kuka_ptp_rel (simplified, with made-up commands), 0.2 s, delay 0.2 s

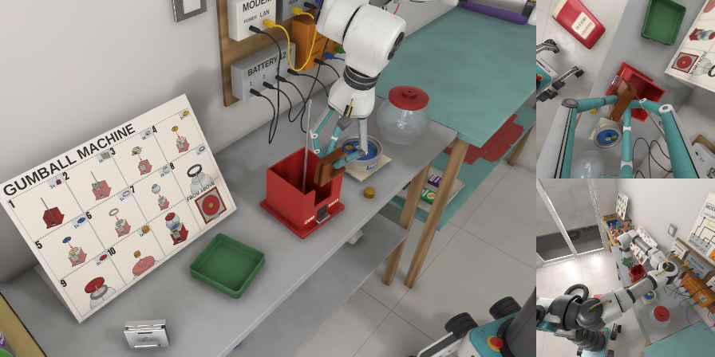R joints 95 57 -89 97 -100 96 -75, 545 -320 200, 9 -19 -98, 38 -90 21, 12, tips 0 -23 199, 3 6 200, -4 6 199. Torso joints 377. Base. Camera 910 318 802, -25 -69 -68, -94 34 0

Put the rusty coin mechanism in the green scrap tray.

PTP_REL {A1 0.62, A2 -0.28, A3 -0.32, A4 0.46, A5 0.47, A6 0.20, A7 0.73}
GRIP(20.0)
SET_torso({t1 -1.9})
